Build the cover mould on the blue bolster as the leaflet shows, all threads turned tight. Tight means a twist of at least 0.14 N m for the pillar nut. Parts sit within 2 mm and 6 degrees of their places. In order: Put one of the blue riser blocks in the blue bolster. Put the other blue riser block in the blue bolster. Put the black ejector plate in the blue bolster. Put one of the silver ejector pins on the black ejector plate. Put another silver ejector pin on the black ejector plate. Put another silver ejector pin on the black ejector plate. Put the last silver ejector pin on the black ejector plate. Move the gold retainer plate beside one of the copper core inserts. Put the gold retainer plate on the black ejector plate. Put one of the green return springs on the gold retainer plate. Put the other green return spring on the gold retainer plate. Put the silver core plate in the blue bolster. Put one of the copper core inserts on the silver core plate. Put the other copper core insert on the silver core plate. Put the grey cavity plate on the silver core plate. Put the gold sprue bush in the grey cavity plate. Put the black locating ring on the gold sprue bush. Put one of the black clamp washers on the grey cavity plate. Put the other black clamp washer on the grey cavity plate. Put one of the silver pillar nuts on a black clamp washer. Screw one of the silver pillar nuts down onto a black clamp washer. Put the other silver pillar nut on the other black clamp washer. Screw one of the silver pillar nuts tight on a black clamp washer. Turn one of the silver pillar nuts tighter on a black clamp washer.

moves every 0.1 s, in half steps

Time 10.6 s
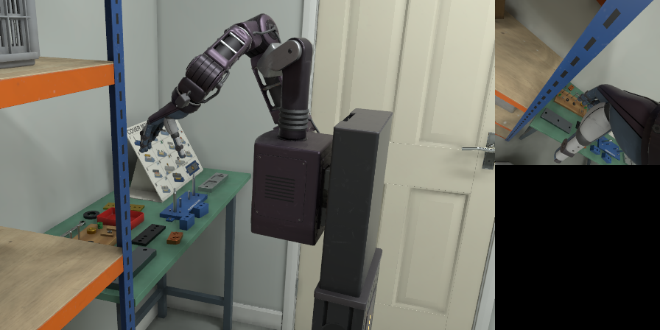C517 R456571504500600500408500538081t513490603i518589604m503590605r489590602l476588586e508509554

R499500498
R499496498
R499490498
R500488500
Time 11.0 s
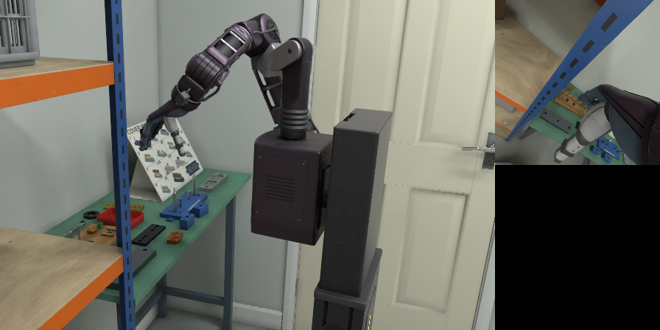C517 R456569504500600500408500538081t513490603i518589604m503590605r489590602l476588586e508509554

R500488500
R501490502500494500500
R502494508500484500500
R504500515500476500500
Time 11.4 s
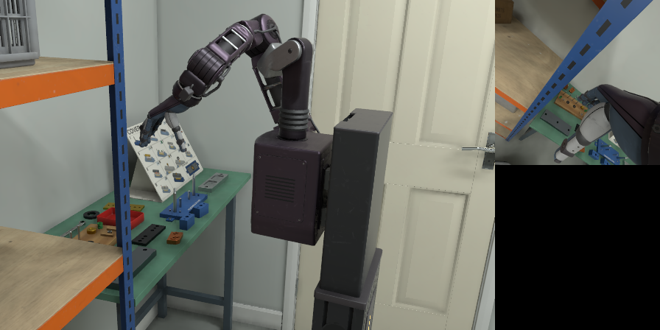C517 R457568505500600500405500531081t513490603i518589604m503590605r489590602l476588586e508509558

R505502519500470500500
R506500521500466500500
R506500521500464500500
R506500521500464500500e504518557
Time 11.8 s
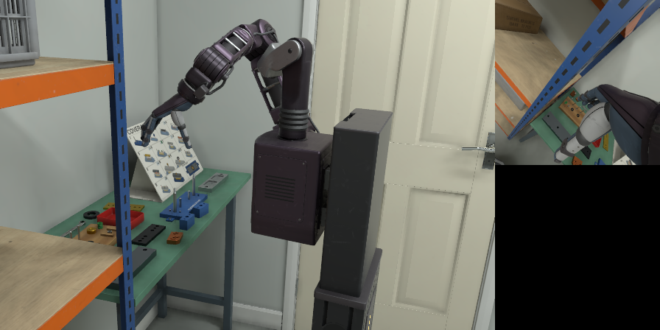C517 R458568510500600500400500505081t513490603i518589604m503590605r489590602l476588586e508512570

R505500519500464500500
R507500519500464500500
R505500519502464499500
R506500521502466499500
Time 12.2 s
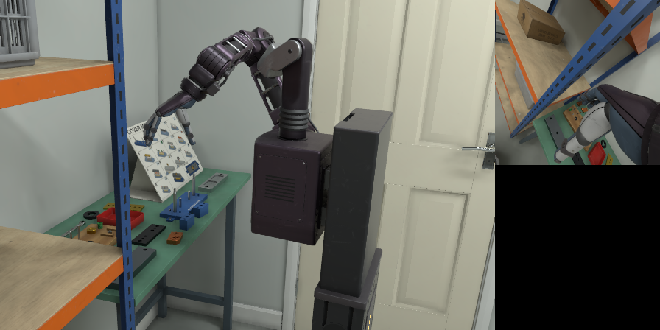C517 R459568515500600500403500477081t513490603i518589604m503590605r489590602l476588586e508518582

R505500519500466500500
R505500519500464500500
R505500519500464500500
R505500519500464500500e501534541
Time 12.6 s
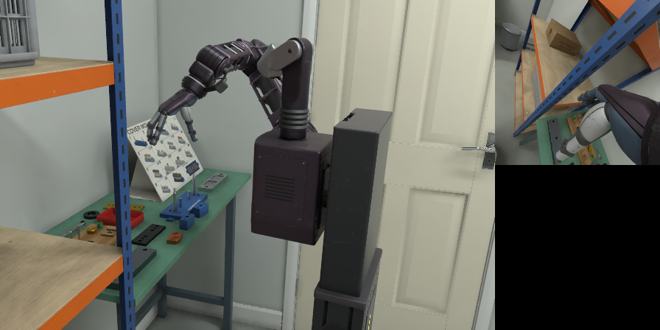C517 R461568520499600500412499452081t513490603i518589604m503590605r489590602l476588586e507526593

R505500519500464500500
R507500519502466499500
R505500517502468499500
R504500513500472500500
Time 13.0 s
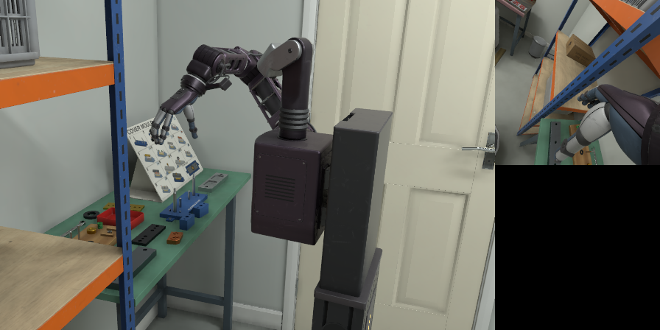C517 R462568525499600500427500431081t513490603i518589604m503590605r489590602l476588586e507533600

R503500510500480500500
R502500506500488500500
hold
hold
R501500496
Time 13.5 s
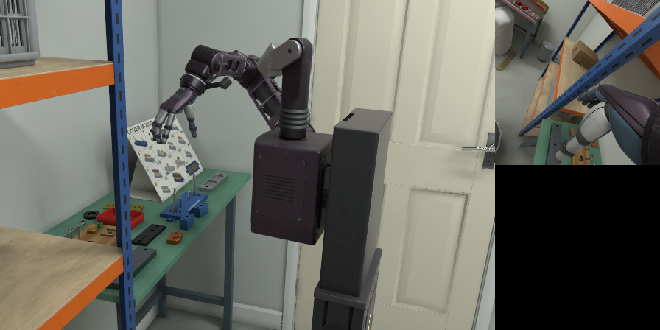C517 R462568526499600500433499426081t513490603i518589604m503590605r489590602l476588586e506537603

hold
hold
R500500494
R500500494502500499500
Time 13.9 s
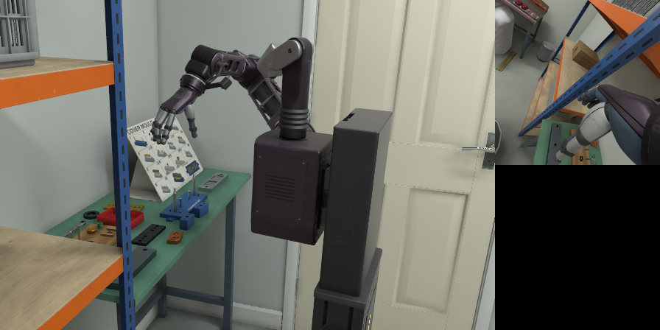C517 R462568525499600500433499426081t513490603i518589604m503590605r489590602l476588586e506537603

R501500496
hold
hold
R501494498
R501488498
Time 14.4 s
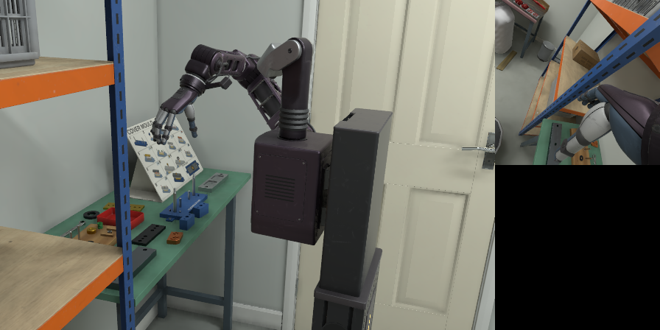C517 R463568525499600501433500426081t513490603i518589604m503590605r489590602l476588586e506536602

R499486498
R499486498
hold
hold
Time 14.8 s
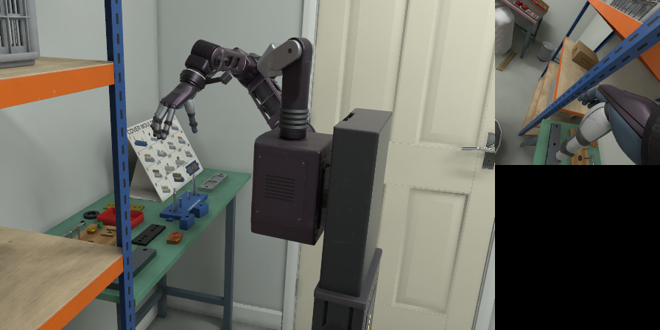C517 R463565526499600501433500426081t513490603i518589604m503590605r489590602l476588586e506536602

hold
R499496496
R499488496e504484499
R501476498e506472500
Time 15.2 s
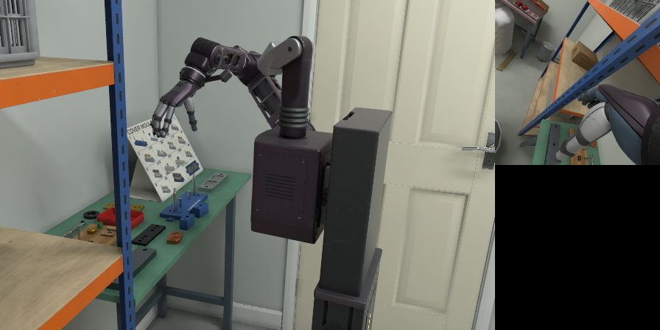C517 R462564525499600501433500426081t513490603i518589604m503590605r489590602l476588586e506534602

R501464498e502464501
R501454498e500460500
R499450496e499456498
R499456496e500458500
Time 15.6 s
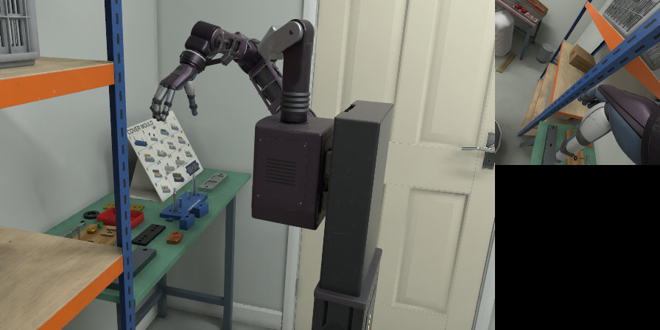C517 R463553525499600500433500426081t513490603i518589604m503590605r489590602l476588586e506526601

R501456498e502458499
R501460498e502460501
R499462498e501462502
R499460498e501462502
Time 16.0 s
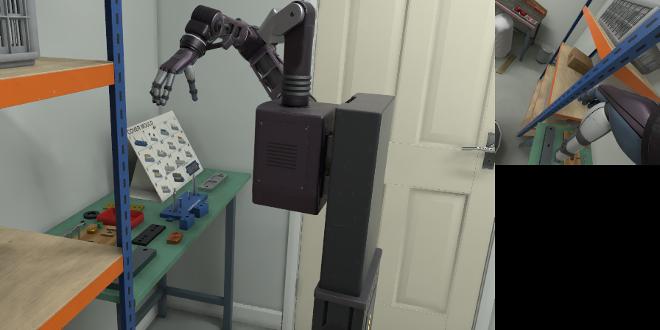C517 R463545525499600501433500426081t513490603i518589604m503590605r489590602l476588586e507517601

R499462496e501462502
R501462496e500462500
R501462498e501462502
R499460498e501460502
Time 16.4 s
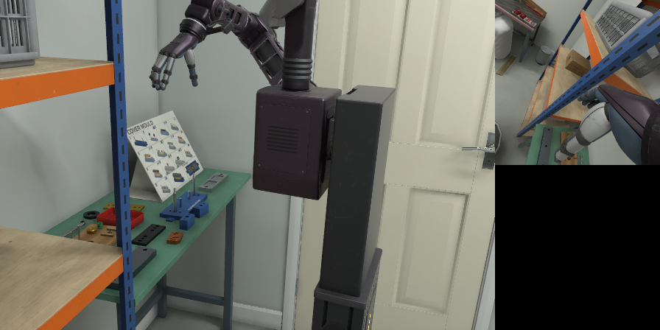C517 R463535526499600501433500426081t513490603i518589604m503590605r489590602l476588586e507508601

R499460498e501458502
R499458496e500456500
R501458496e500458500
R501464496e501462502
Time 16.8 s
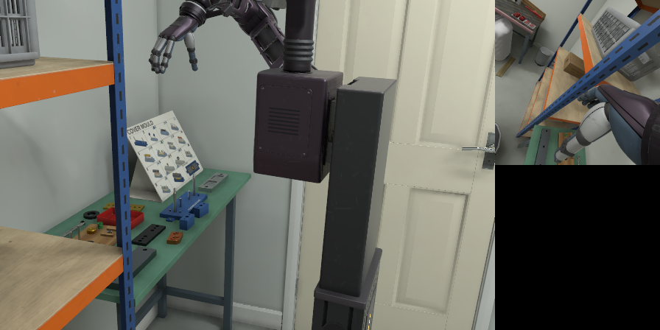C517 R463526525499600501433500426081t513490603i518589604m503590605r489590602l476588586e506498601

R501476498e501468504
hold
R499498498
hold
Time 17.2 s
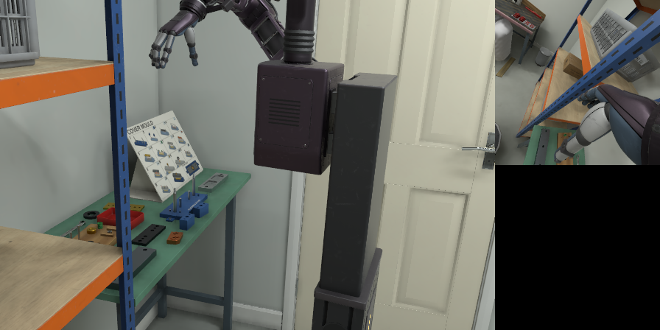C517 R463524526499600501433500426081t513490603i518589604m503590605r489590602l476588586e506494602

hold
hold
B502499500
B512497500
B527493499
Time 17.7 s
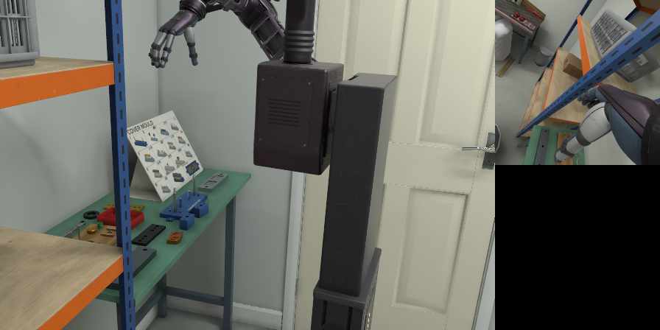C517 R462524526499600501433500426081t513490603i518589604m503590605r489590602l476588586e505494603

B540489498
B548486498
B550486498
B544488499
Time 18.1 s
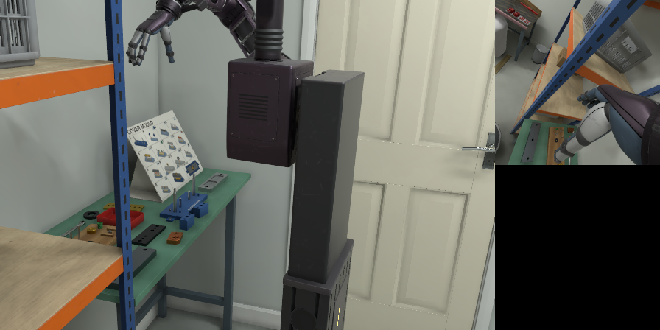C517 R444524540500600500432500426081t513490603i518589604m503590605r489590602l476588586e489495616

B533491499
B518495499
hold
hold
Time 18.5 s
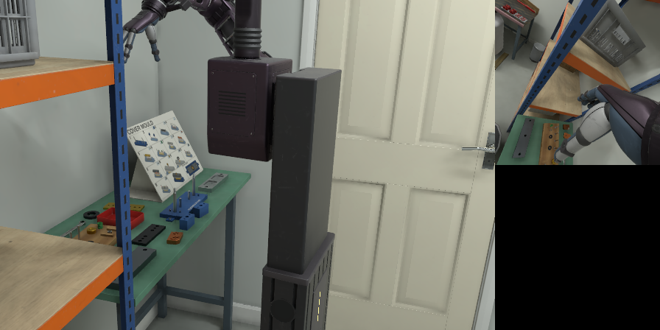C517 R436524547500600500432500427081t513490603i518589604m503590605r489590602l476588586e482494622

R505498495500500500500
hold
hold
hold
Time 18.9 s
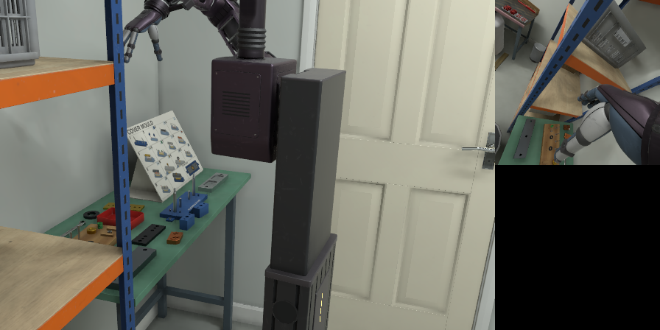C517 R438524545499600500432500427081t513490603i518589604m503590605r489590602l476588586e482495622

hold
hold
hold
R501500496497502497500
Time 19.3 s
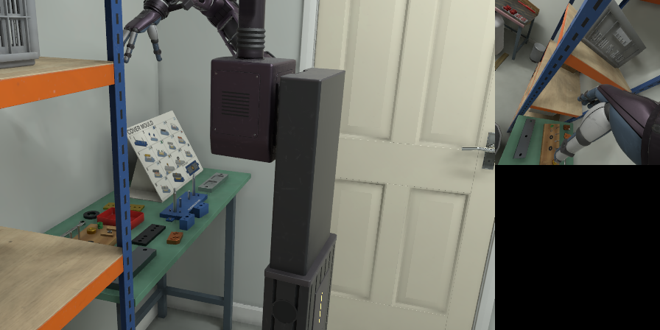C517 R438524546500600500432500427081t513490603i518589604m503590605r489590602l476588586e482495622

R504502491489504491500
R508504483477508484500
R514504475463514473500
R516500468452518462500
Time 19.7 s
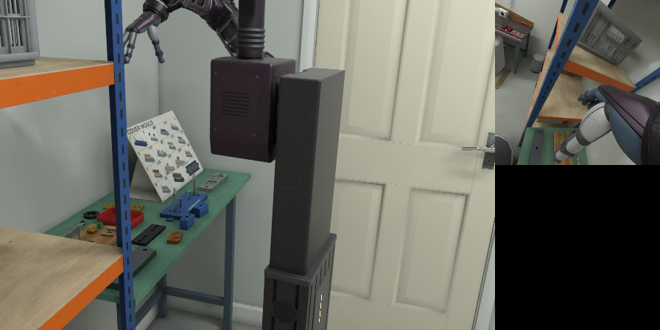C517 R440525542512598483427497431081t513490603i518589604m503590605r489590602l476588586e481498624

R517492466442522450500
R514482467435528437500e487564529
R507472473426534423500e490576532
R498460484418536409500e497584534
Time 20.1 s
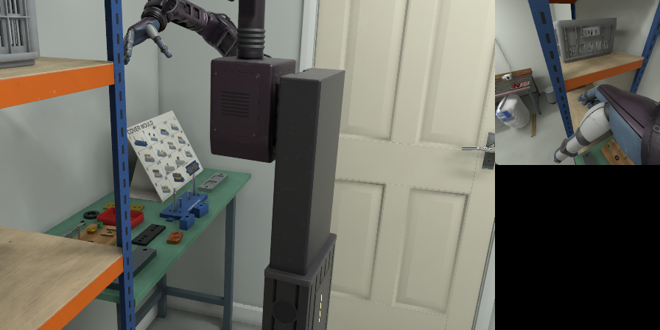C517 R444520534542564435414504449081t513490603i518589604m503590605r489590602l476588586e479511630

R482452501415538397500e505588534
R463452523411538384500e513592530
R441462548408538374500e522596527
R420482570406536366500e529596523
